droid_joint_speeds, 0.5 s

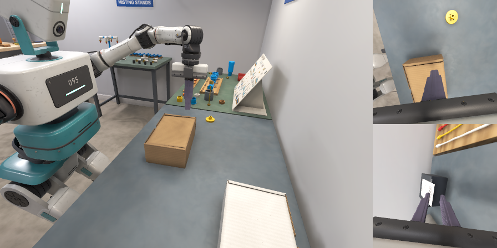R joints 118 86 -126 87 -109 22 -65, 614 -599 886, 88 -13 -47, -46 7 -88, 30. L joints 118 18 -108 65 -58 91 -50, 543 104 947, -1 -9 -100, 100 -6 0, 0. Torso joints 215. Base. Camera 615 -545 1255, -10 85 -52, 99 13 3

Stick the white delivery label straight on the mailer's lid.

[-0.24, -0.23, 0.17, -0.29, 0.27, -0.07, -0.17, 0.77, 0.00, 0.00, 0.00, 0.00, 0.00, 0.00, 0.00, 1.00, 0.000, 0.000, 0.000, 0.000]
